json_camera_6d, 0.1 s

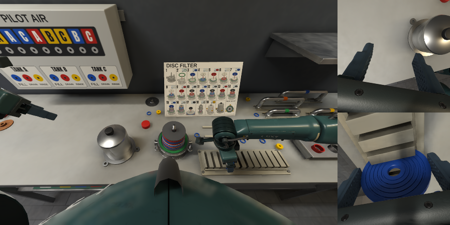R 237 183 515, 35 64 69, -1 -73 68, 97. L -398 1 396, 17 34 92, 91 31 -29, 61. Base. Head 0 47. Camera 560, 0 -68 -73
{"right": {"position": [0.237, 0.183, 0.515], "rotation": [-0.937, 0.242, 0.253, -0.006, -0.733, 0.680], "gripper": 0.097}, "left": {"position": [-0.398, 0.001, 0.396], "rotation": [0.385, -0.886, 0.258, 0.906, 0.310, -0.287], "gripper": 0.061}, "base": [0.000, 0.000, 0.000], "head": [-0.001, 0.818]}

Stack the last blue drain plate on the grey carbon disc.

{"right": {"position": [0.237, 0.177, 0.509], "rotation": [-0.936, 0.242, 0.254, -0.004, -0.733, 0.680], "gripper": 0.087}, "left": {"position": [-0.398, 0.001, 0.396], "rotation": [0.385, -0.886, 0.258, 0.906, 0.310, -0.287], "gripper": 0.061}, "base": [0.000, 0.000, 0.000], "head": [-0.001, 0.817]}
